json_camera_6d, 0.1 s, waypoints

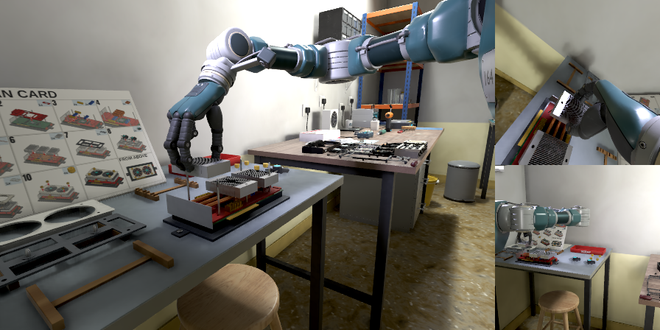R -82 -9 475, 3 98 21, -62 18 -76, 51, tips 16 14 124, 24 80 125, 6 80 125, -10 43 56, -22 42 51. Base. Camera 213, -3 -98 -22
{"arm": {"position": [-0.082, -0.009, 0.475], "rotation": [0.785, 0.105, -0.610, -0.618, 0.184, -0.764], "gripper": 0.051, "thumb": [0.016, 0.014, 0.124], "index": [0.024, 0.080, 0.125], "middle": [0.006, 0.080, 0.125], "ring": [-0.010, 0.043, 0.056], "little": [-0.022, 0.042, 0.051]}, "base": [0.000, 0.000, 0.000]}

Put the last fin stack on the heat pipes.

{"arm": {"position": [-0.082, -0.002, 0.478], "rotation": [0.784, 0.107, -0.612, -0.620, 0.187, -0.762], "gripper": 0.036, "thumb": [0.016, 0.032, 0.122], "index": [0.023, 0.071, 0.124], "middle": [0.007, 0.070, 0.123], "ring": [-0.010, 0.043, 0.056], "little": [-0.022, 0.042, 0.051]}, "base": [0.001, 0.000, 0.001]}
